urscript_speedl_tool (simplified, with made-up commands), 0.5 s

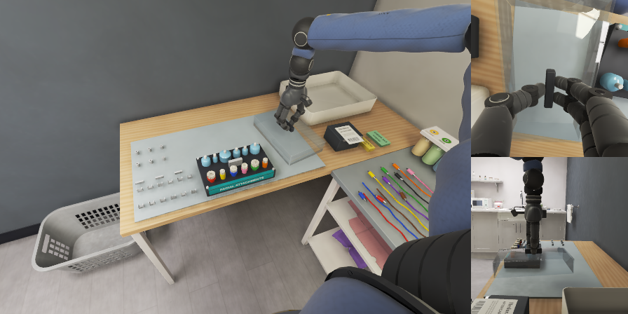R 224 607 766, 0 100 0, -89 0 -46, 10, tips 0 -17 176, 15 16 178, -15 15 178. Camera 757, 0 73 68, 100 0 0

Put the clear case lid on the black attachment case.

speedl(in_tool([0.013, 0.183, -0.100, -0.01, 0.00, -0.95]), a=5)
rq_move(255)
set_thumb([0.000, 0.000, 0.000])
set_index([0.000, 0.000, 0.000])
set_middle([0.000, 0.000, 0.000])
